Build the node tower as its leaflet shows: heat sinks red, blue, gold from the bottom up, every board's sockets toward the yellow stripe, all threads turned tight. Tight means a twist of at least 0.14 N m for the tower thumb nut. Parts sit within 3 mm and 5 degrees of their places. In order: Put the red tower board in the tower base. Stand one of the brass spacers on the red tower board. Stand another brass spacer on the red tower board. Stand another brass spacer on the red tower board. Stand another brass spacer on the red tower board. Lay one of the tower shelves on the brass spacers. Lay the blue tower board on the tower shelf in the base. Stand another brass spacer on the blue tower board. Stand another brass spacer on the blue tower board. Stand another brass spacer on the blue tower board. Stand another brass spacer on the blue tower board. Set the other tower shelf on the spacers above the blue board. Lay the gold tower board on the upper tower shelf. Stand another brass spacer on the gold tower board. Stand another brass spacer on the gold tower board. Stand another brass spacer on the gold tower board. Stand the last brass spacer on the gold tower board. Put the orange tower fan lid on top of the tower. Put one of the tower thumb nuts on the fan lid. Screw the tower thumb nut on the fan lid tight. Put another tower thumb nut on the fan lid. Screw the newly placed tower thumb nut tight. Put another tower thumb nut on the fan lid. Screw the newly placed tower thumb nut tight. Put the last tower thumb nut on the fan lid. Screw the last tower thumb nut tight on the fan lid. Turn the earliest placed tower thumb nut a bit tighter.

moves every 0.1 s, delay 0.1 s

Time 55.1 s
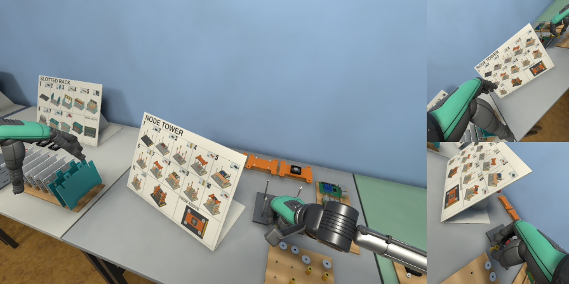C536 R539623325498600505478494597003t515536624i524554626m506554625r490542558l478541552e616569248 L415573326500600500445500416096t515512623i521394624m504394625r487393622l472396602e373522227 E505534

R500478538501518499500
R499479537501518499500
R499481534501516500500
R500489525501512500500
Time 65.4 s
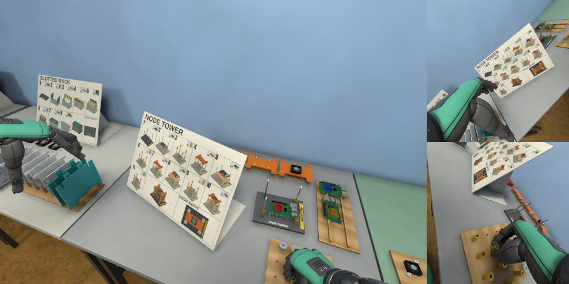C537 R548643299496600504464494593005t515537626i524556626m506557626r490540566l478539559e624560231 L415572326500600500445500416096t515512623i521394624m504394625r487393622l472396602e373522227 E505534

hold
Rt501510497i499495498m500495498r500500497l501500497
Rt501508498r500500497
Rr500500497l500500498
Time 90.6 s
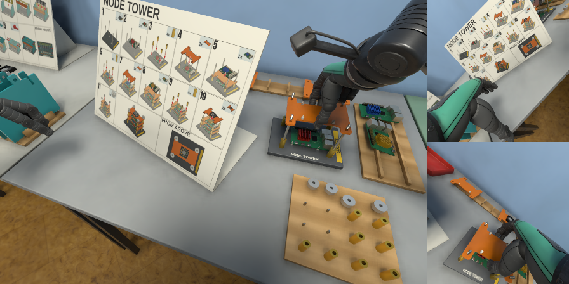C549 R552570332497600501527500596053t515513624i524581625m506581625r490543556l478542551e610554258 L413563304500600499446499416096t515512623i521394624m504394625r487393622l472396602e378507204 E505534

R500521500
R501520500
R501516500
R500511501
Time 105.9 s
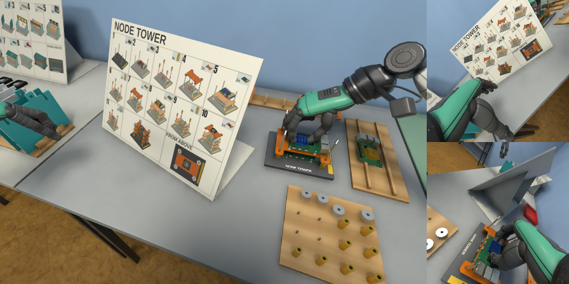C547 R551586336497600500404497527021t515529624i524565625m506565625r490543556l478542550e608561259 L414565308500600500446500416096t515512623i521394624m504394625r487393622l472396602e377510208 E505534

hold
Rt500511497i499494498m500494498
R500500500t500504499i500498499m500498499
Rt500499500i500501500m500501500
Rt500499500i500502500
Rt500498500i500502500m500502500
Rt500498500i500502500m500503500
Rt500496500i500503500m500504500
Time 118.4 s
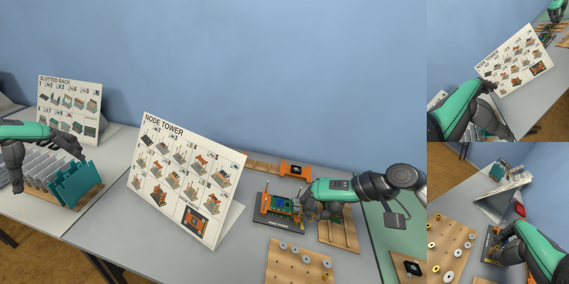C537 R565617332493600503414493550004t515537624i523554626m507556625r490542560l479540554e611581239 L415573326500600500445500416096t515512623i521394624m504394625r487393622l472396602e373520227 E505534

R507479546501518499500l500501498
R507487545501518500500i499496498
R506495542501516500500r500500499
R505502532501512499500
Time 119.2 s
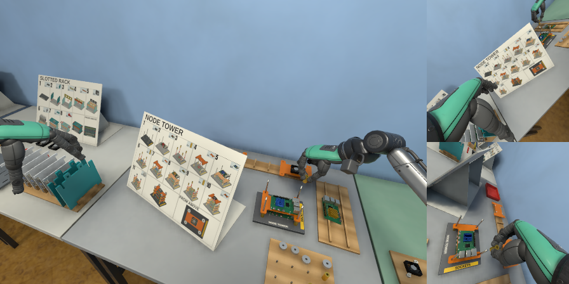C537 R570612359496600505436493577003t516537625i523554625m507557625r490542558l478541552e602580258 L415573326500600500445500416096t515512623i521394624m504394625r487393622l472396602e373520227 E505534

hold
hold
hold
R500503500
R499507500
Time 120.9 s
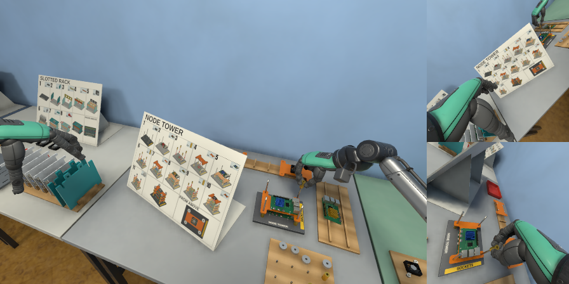C537 R569618359496600506437493577003t516537625i523554625m507557625r490542558l478541552e601582257 L415573326500600500445500416096t515512623i521394624m504394625r487393622l472396602e373520227 E505534

hold
hold
R500504500
R500510500
R500517499
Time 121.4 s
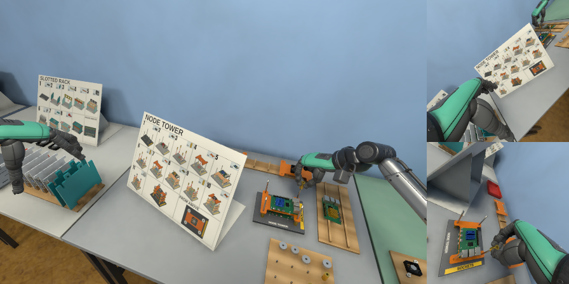C536 R569620359496600506437493577003t516537625i523554625m507557625r490542558l478541552e601582257 L415573326500600500445500416096t515512623i521394624m504394625r487393622l472396602e373520227 E505534

R500522500
R500523500
R500521500
R501515500
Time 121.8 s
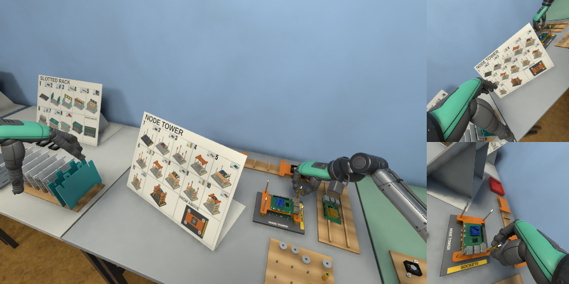C537 R569629359496600506437493577003t516537625i523554625m507557625r490542558l478541552e599585257 L415573326500600500445500416096t515512623i521394624m504394625r487393622l472396602e373520227 E505534

R500510499
hold
R500501500
hold
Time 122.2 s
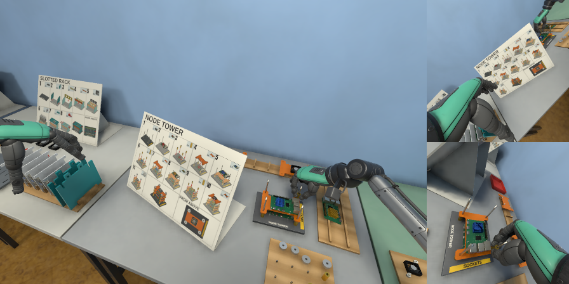C537 R569633359496600506437493577003t516537625i524554625m507557625r490542558l478541552e598586256 L415573326500600500445500416096t515512623i521394624m504394625r487393622l472396602e373520227 E505534

hold
Rt500505498i500497499
Rt500502500i500499500m500499500
Rt500499500i500501500m500501500
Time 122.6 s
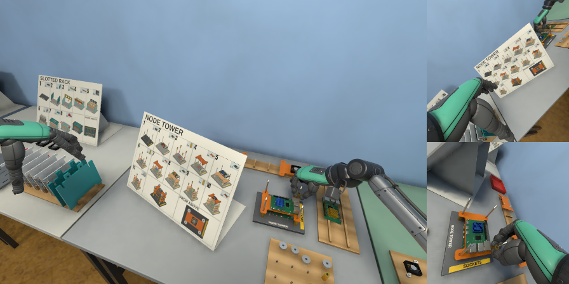C537 R569633359496600506437493577004t516537624i524554625m507557625r490542558l478541552e598586256 L415573326500600500445500416096t515512623i521394624m504394625r487393622l472396602e373520227 E505534

Rt500499500i499501500m500502500
Rt500498500i500502500m500502500
Rt500498500i500503500m500503500
Rt500495500i500507500m500505500r500500501l500499501
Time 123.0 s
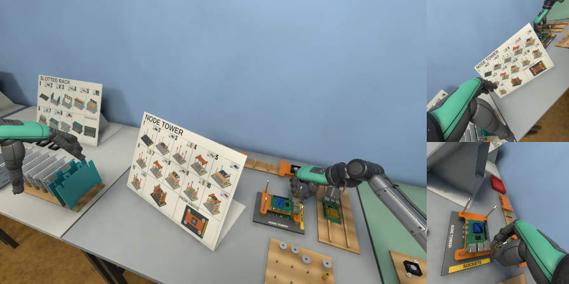C537 R569633359496600506437493577008t515535625i524557626m507559626r490542558l478541552e598586256 L415573326500600500445500416096t515512623i521394624m504394625r487393622l472396602e373520227 E505534

Rt500493500i500509500m500507500r500499504l500500503
Rl500498505
Rr500500504
Rr500500503l500500502
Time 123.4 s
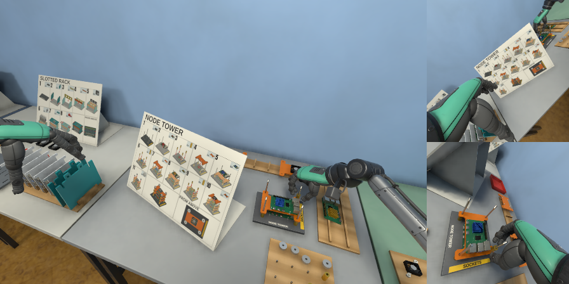C537 R569633359496600506437493577022t515528625i524565626m507566626r490541561l478540556e598586256 L415573326500600500445500416096t515512623i521394624m504394625r487393622l472396602e373520227 E505534

Rl501500502
Rr500500502
hold
Rr500499501l500500501
Rr500499501
R500499500
R500494500
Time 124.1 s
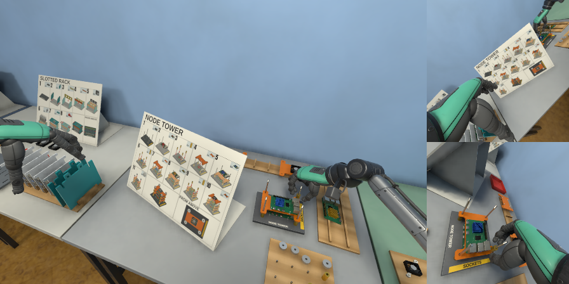C537 R569633359496600506437493577024t515528625i524566626m507566626r490540565l479539559e598586256 L415573326500600500445500416096t515512623i521394624m504394625r487393622l472396602e373520227 E505534

R500487500
R500476500
R500468499500499500500
R501467493500497500500
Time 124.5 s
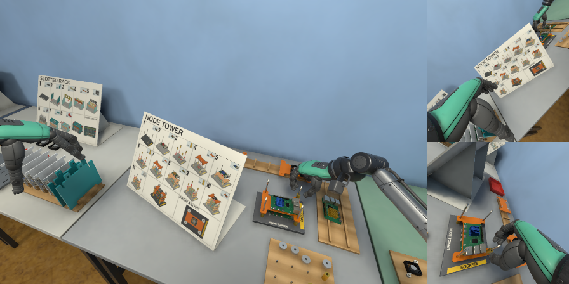C537 R569625359496600506437493577024t515528625i524566626m507566626r490540566l479539559e599585256 L415573326500600500445500416096t515512623i521394624m504394625r487393622l472396602e373520227 E505534

R501471485500493500500
R501482473499488500500
R501494463499484500500
R501501458499482500500
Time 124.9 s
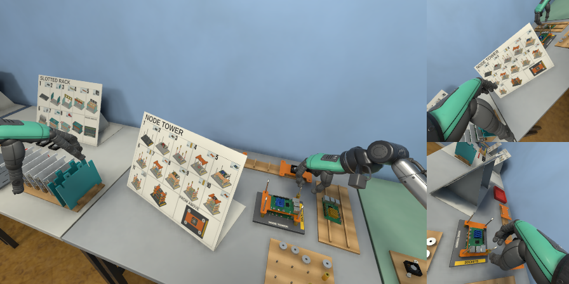C537 R569615350496600505427493568024t515528625i524566626m507566626r490540566l479539559e604581253 L415573326500600500445500416096t515512623i521394624m504394625r487393622l472396602e374520227 E505534

R501503457499481500500
R501506457500481501500
R501511457499481501500
R501516457499482500500
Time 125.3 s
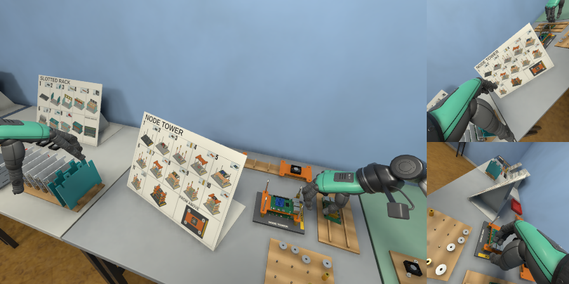C537 R569617332494600504411493546024t515528625i524566626m507566626r490540566l479539559e611580242 L415573326500600500445500416096t515512623i521394624m504394625r487393622l472396602e373520227 E505534

R502520458499482500500
R502523458499481500500
R501525458499481500500
R501525463499484500500
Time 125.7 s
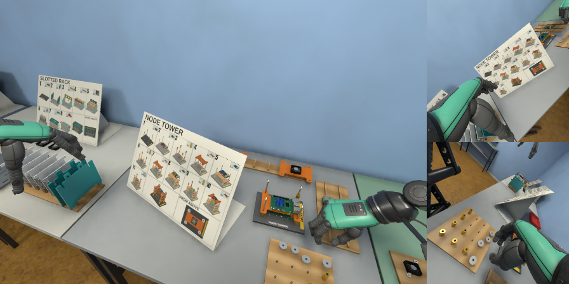C536 R570626314494600502402493520024t515528625i524566626m507566626r490540566l479539559e615578231 L415573326500600500445500416096t515512623i521394624m504394625r487393622l472396602e373520227 E505534

R501523469499487500500
R501519482499492500500
R500514493
R500508499
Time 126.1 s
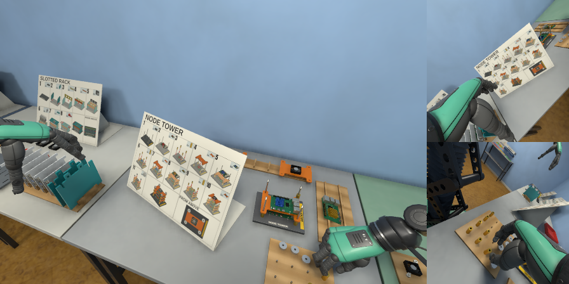C536 R571635303493600500400493505024t515528625i524566626m507566626r490540566l479539559e616577225 L415573326500600500445500416096t515512623i521394624m504394625r487393622l472396602e373520228 E505534

R500503500500500500500
hold
hold
R500503500
R501507501500500501500
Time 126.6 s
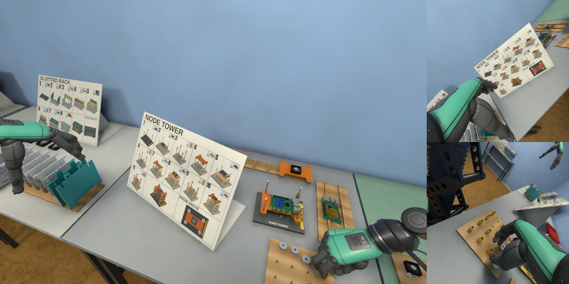C536 R570636303493600500400493505024t515528625i524566626m507566626r490540566l479539559e615578225 L415573326500600500445500416096t515512623i521394624m504394625r487393622l472396602e373520227 E505534

R501511501
R501513501
R501512500
R500508500
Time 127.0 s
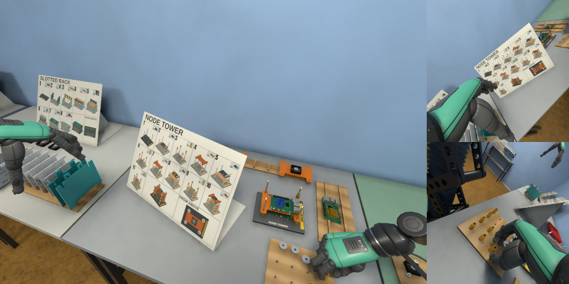C537 R571641303492600500400492505024t515528625i524566626m507566626r490540566l479539559e614580225 L415573326500600500445500416096t515512623i521394624m504394625r487393622l472396602e373520227 E505534

R500504500
R500501500
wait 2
Rt500506500i500494500m500494500
hold
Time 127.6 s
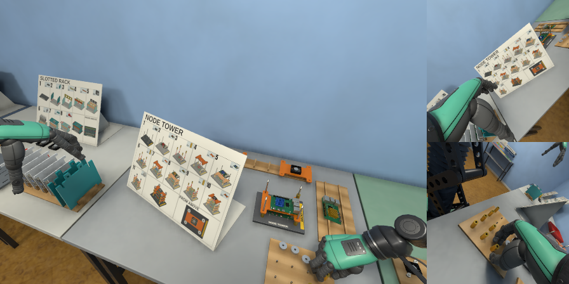C537 R571643303493600500400493505024t515528625i524566626m507566626r490540566l479539559e613581226 L415573326500600500445500416096t515512623i521394624m504394625r487393622l472396602e373520227 E505534

Rt500506500i500494500m499494500
Rt500506500i500494500m499493500
Rt500506500i500494500m500494500
Rt500506499i500494499m500494499
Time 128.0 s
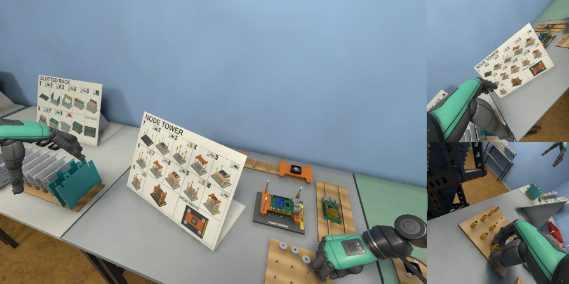C537 R571643303493600500400493505009t515535625i524559626m506559626r490540566l479539559e613581226 L415573326500600500445500416096t515512623i521394624m504394625r487393622l472396602e373520227 E505534

Rt500501499i500495499m500498499
Rt500506498i499497499m500497498
Rt500510497i499497499m500496498r500500497l500500497
hold
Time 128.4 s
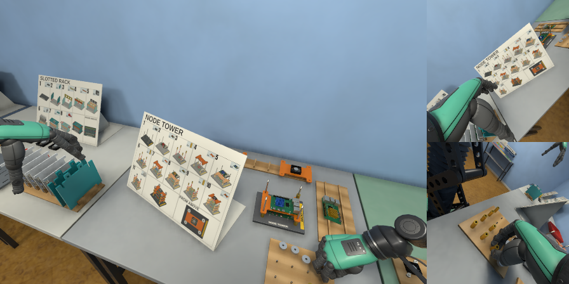C537 R571643303493600500400493505004t515536625i524555626m506555626r490540566l479539559e613581226 L415573326500600500445500416096t515512623i521394624m504394625r487393622l472396602e373520227 E505534

Rr500500497l501500497
Rt501508497i499496498r500500497l501501498
Rl501501498
Rr500500497l500500498
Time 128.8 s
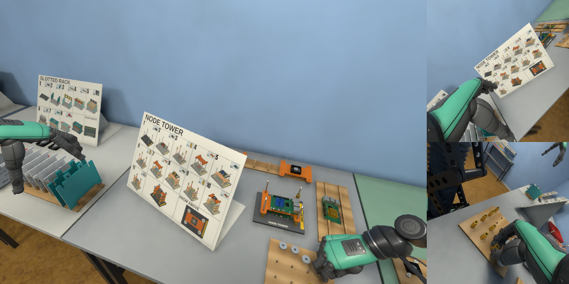C537 R571643303493600500400493505003t515538625i524555626m506556626r491540562l479540556e613581226 L415573326500600500445500416096t515512623i521394624m504394625r487393622l472396602e373520227 E505534

Rl500500498
hold
R500497500r499501499l500501498
R500491500
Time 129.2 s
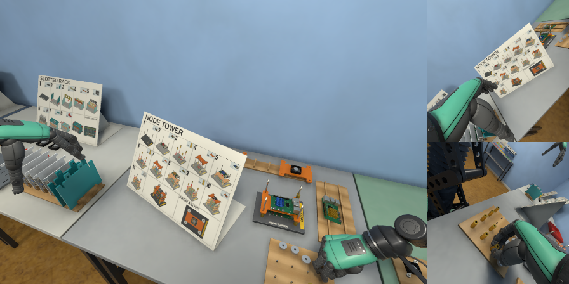C537 R571643303493600500400493505003t516538624i524555625m506555626r491540559l479540553e613581226 L415573326500600500445500416096t515512623i521394624m504394625r487393622l472396602e373520227 E505534

R500483503
R498475508499499500500r500501499
R496471519499498500500
R494471532500497500500
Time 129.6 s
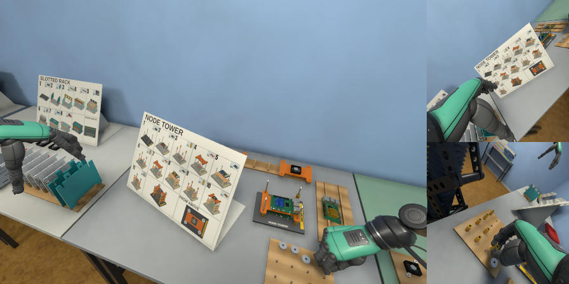C536 R570635306493600500400493504003t516538624i524555625m506555626r490541558l479541552e614579227 L415573326500600500445500416096t515512623i521394624m504394625r487393622l472396602e373520228 E505534

R493472540500497500500
R492472542500497500500
R491471541500497500500
R492471541500497500500
